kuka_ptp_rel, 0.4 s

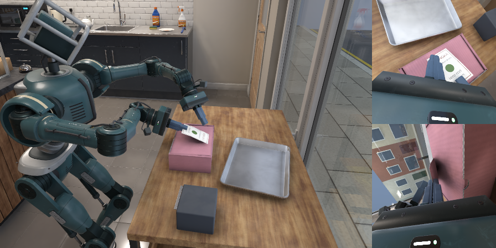R joints 89 12 -100 110 14 -95 12, 529 25 117, 95 2 -30, -30 0 -95, 0. L joints 93 35 -85 90 80 -54 -163, 607 60 136, 51 -45 -73, -67 -75 0, 0. Torso joints 324. Base. Camera 681 -919 662, -13 87 -48, 99 15 0

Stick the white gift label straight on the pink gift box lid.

R: PTP_REL {A1 -2.48, A2 -0.51, A3 -2.11, A4 0.05, A5 -2.91, A6 -0.67, A7 1.81}
R: GRIP(0.0)
L: PTP_REL {A1 -2.82, A2 -4.26, A3 -1.54, A4 -1.55, A5 -5.02, A6 2.44, A7 3.96}
